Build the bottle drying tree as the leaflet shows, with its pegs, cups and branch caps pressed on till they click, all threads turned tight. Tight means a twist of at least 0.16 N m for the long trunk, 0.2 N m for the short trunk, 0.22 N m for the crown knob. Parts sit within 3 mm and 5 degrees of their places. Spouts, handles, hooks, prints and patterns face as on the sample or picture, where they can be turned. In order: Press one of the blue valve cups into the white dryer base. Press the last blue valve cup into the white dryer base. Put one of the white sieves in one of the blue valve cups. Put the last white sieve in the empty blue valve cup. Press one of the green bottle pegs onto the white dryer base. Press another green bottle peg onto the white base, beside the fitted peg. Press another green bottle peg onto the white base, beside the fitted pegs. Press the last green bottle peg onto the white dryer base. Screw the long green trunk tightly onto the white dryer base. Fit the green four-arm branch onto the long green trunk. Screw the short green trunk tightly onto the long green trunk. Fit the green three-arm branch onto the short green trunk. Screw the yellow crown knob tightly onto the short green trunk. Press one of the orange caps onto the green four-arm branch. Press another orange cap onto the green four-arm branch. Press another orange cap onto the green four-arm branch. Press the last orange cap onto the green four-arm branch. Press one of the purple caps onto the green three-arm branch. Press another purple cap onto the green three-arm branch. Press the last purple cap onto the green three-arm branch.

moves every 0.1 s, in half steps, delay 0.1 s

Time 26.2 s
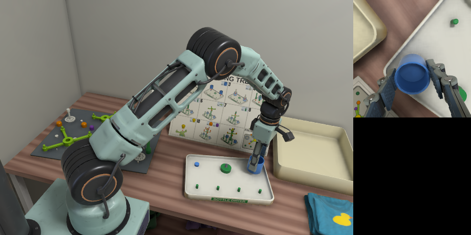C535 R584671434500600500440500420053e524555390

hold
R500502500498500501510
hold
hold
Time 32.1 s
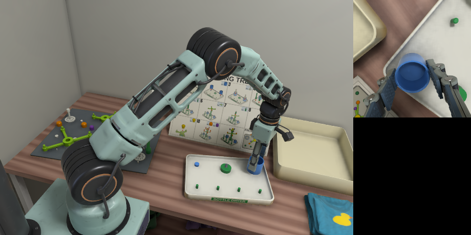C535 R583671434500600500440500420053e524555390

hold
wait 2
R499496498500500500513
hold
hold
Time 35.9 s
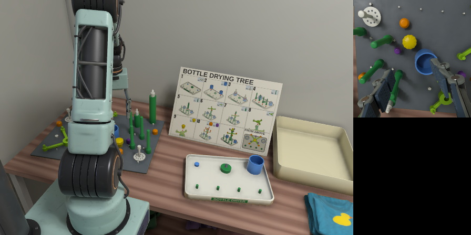C535 R447655472501600499402500481066e459535404

R472546507503504501500
R483530503
R494510501
hold
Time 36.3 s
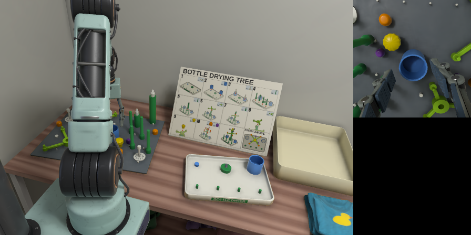C535 R442663474500600500401500484066e457538408

R500500500
hold
R501506502
R501516502
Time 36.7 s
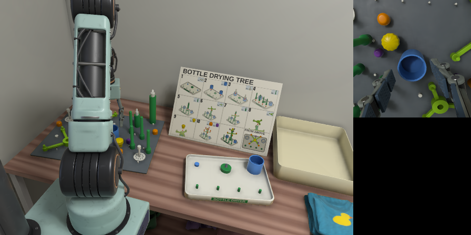C535 R442664474500600500401500484066e457538408

R503528501501500502500
R503534501
R500530500
R498526501
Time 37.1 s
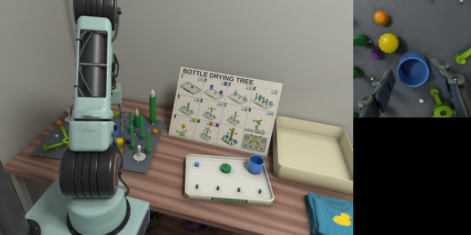C535 R442670474499600500401499484066e457541412

R500518500
hold
R500502500
hold
hold
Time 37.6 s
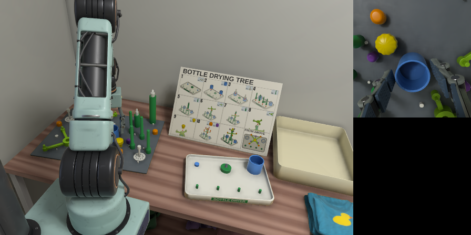C535 R442673474499600501401499484066e457542413

R500500500500500500460
R500500500500500500460
R500500500500500500460
R500500500500500500460
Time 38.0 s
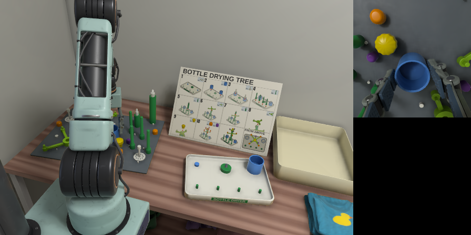C535 R442673474499600501401499484053e457542413

R502500499500500500490
R502500499500500500490
R500492500500500500490
R498476501
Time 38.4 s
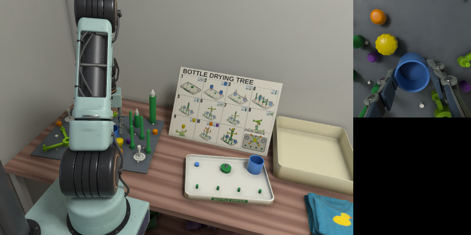C535 R442672474499600501401499484052e457541413

R504462500500502500500
R516454495499504498500
R529442490497508499500
R537428488497510499500
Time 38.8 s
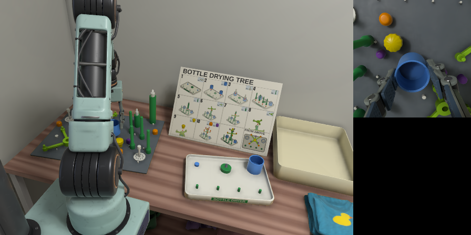C535 R445662473500600500401500487052e459536407

R545418485500512500500
R549414485500512500500
R553424483497514499500
R556448481497516499500
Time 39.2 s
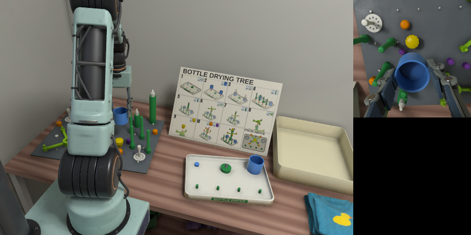C535 R456644469500600500400500496052e462529395

R570472477500518500500
R588488471500522500500
R597496468500526500500
R599498467499526498500
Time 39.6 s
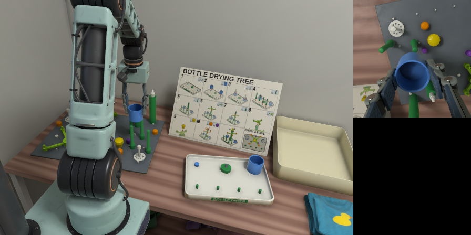C535 R474640464499600500401499513052e467526388

R598498465499526498500
R598500465499526498500
R596512466499524498500
R593530468500524500500
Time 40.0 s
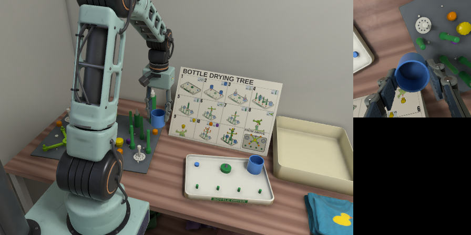C535 R496641456500600500405500532052e472525386

R589542470500524500500
R588544471499522498500
R588546469499522498500
R588546469501524497500
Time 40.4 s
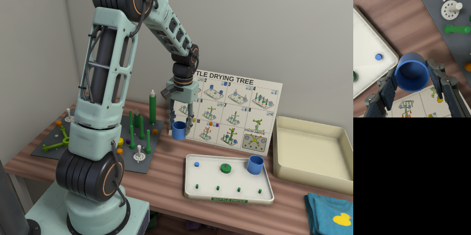C535 R516651449499600499412500548052e479528390

R581542473501522497500
R572538476501518497500
R554534482500514500500
R537530485500510500500
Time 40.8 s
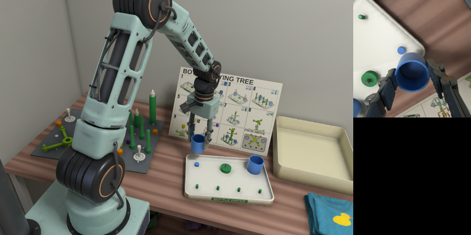C535 R531659444499600500420500560052e487533395

R524520490501506497500
R511508496
R502500499500500500500
R498500501
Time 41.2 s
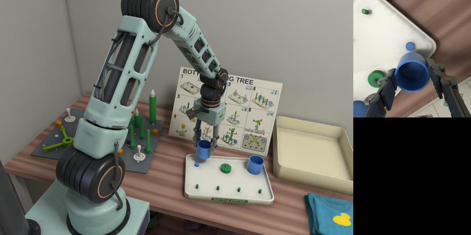C535 R535662443500600500422500563052e489534396

hold
R490506492
R477514477
R471520471
R477522477
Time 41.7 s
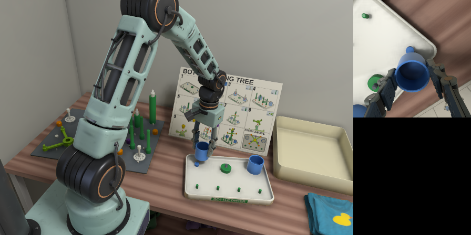C535 R531664440500600500422500562052e488533394

R486522485
R494520494
R499516498
R500516500
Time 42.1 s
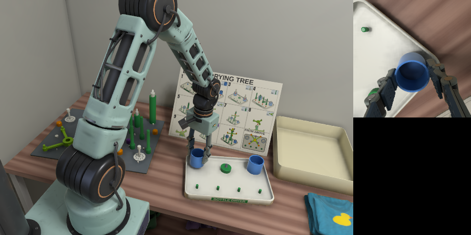C535 R529669437500600500422500562052e489534395

R500516500
R500518500
R500522500
R500528500
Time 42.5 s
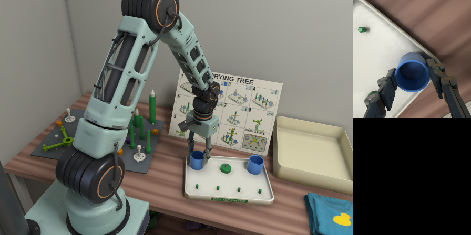C535 R529671437500600500422500562052e490535396

R498528501
R498528501
hold
hold
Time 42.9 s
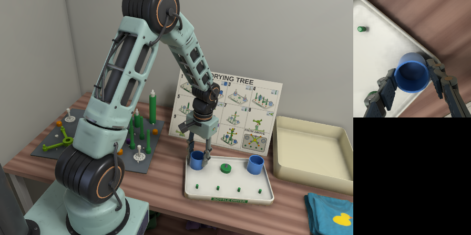C535 R529672437500600500422500562052e490535397

R498510501
R498500501
R498498501
hold
